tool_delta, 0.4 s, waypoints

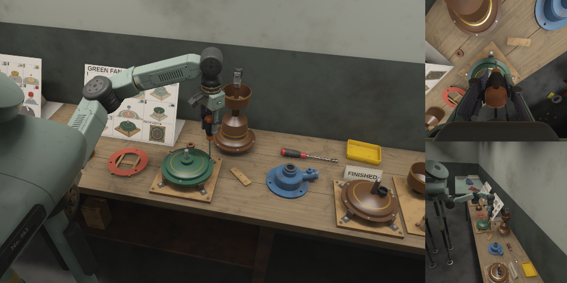R -1 710 914, -1 100 -1, 61 0 -80, 30. Base. Camera 934, 0 65 76, 100 -1 0

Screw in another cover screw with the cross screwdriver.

R500499496500500467491 B500500500
